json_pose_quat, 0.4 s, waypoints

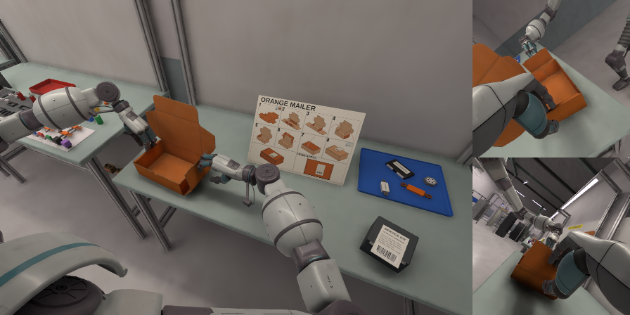R 627 -123 101, 8 71 -70, 9 70 71, 42, tips 21 27 153, 30 89 154, 5 89 154. L 679 226 100, 1 -2 -100, 11 99 -2, 29, tips 21 -34 153, 30 -82 154, 6 -83 154. Base. Camera 133 -469 772, 65 29 -71, 38 -92 -3
{"right": {"position": [0.627, -0.123, 0.101], "rotation": [0.022, 0.056, 0.921, 0.384], "gripper": 0.042, "thumb": [0.021, 0.027, 0.153], "index": [0.030, 0.089, 0.154], "middle": [0.005, 0.089, 0.154]}, "left": {"position": [0.679, 0.226, 0.100], "rotation": [0.007, 0.056, 0.998, -0.008], "gripper": 0.029, "thumb": [0.021, -0.034, 0.153], "index": [0.030, -0.082, 0.154], "middle": [0.006, -0.083, 0.154]}, "base": [0.000, 0.000, 0.000]}

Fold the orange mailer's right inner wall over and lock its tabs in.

{"right": {"position": [0.638, -0.055, 0.087], "rotation": [0.019, 0.056, 0.936, 0.348]}, "left": {"position": [0.679, 0.228, 0.083], "rotation": [-0.002, 0.058, 0.998, 0.003], "gripper": 0.036, "index": [0.029, -0.077, 0.154], "middle": [0.005, -0.101, 0.161]}}
